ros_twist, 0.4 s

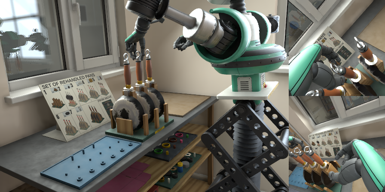R 389 -182 383, 1 88 -47, 100 -2 0, 21, tips 14 22 125, 15 72 126, 6 43 74, -10 40 66, -22 39 59. L 470 101 360, 0 -1 -100, -95 30 0, 38, tips 15 -20 124, 23 -73 126, 6 -73 125, -10 -39 65, -22 -39 60. Base. Camera -275 1145 490, 55 -80 -25, -83 -56 -6

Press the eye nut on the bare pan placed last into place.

right_twist: {linear: {x: 0.000, y: 0.000, z: 0.000}, angular: {x: 0.00, y: 0.00, z: 0.00}}
right_gripper: {position: 0.021}
right_thumb: {thumb_x: 0.000, thumb_y: 0.000, thumb_z: 0.000}
right_index: {index_x: 0.000, index_y: 0.000, index_z: 0.000}
right_middle: {middle_x: 0.000, middle_y: 0.000, middle_z: 0.000}
right_ring: {ring_x: 0.000, ring_y: 0.000, ring_z: 0.000}
right_little: {little_x: 0.000, little_y: 0.000, little_z: 0.000}
left_twist: {linear: {x: 0.000, y: -0.003, z: 0.033}, angular: {x: 0.00, y: 0.00, z: 0.00}}
left_gripper: {position: 0.038}
left_thumb: {thumb_x: 0.000, thumb_y: 0.000, thumb_z: 0.000}
left_index: {index_x: 0.000, index_y: 0.000, index_z: 0.000}
left_middle: {middle_x: 0.000, middle_y: 0.000, middle_z: 0.000}
left_ring: {ring_x: 0.000, ring_y: -0.001, ring_z: 0.004}
left_little: {little_x: 0.000, little_y: 0.000, little_z: 0.000}
cmd_vel: {linear: {x: 0.000, y: 0.000}, angular: {z: 0.000}}
